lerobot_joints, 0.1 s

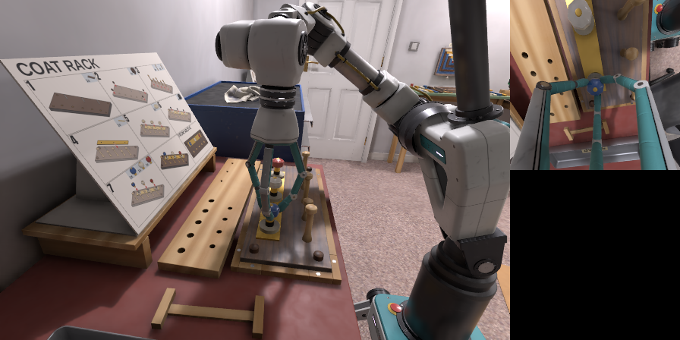R joints 149 4 -108 88 -52 79 116, 507 156 69, 0 1 -100, -75 66 0, 28, tips 0 -20 198, 20 5 199, -13 15 199. Torso joints 100. Base. Camera 485 605 362, 11 -90 -42, -99 -13 3
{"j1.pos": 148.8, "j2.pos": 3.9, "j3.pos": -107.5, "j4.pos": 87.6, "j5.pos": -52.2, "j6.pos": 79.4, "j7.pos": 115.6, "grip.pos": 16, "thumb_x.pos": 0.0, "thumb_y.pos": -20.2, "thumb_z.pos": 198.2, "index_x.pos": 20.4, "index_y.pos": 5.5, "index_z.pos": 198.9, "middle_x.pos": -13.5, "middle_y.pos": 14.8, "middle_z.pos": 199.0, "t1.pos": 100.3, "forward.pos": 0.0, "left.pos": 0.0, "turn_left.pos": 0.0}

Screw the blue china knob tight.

{"j1.pos": 148.9, "j2.pos": 3.9, "j3.pos": -107.6, "j4.pos": 87.6, "j5.pos": -52.1, "j6.pos": 79.5, "j7.pos": 115.9, "grip.pos": 7, "thumb_x.pos": 1.0, "thumb_y.pos": -0.2, "thumb_z.pos": 192.1, "index_x.pos": -14.6, "index_y.pos": 5.5, "index_z.pos": 186.9, "middle_x.pos": 2.7, "middle_y.pos": -18.1, "middle_z.pos": 187.0, "t1.pos": 100.4, "forward.pos": 0.0, "left.pos": 0.0, "turn_left.pos": 0.0}
